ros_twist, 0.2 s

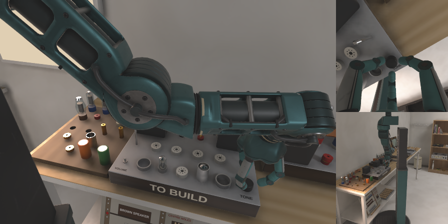R 40 -483 99, 0 -1 -100, -100 3 0, 37, tips 0 -27 152, 23 13 152, -23 14 152. Base. Camera -251 -203 497, 83 -19 -52, -21 -98 2

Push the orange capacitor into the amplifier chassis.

twist: {linear: {x: 0.000, y: 0.001, z: 0.112}, angular: {x: 0.00, y: 0.00, z: 0.00}}
gripper: {position: 0.039}
thumb: {thumb_x: 0.000, thumb_y: -0.006, thumb_z: 0.000}
index: {index_x: 0.000, index_y: 0.000, index_z: 0.000}
middle: {middle_x: 0.000, middle_y: 0.000, middle_z: 0.000}
cmd_vel: {linear: {x: 0.000, y: 0.000}, angular: {z: 0.00}}
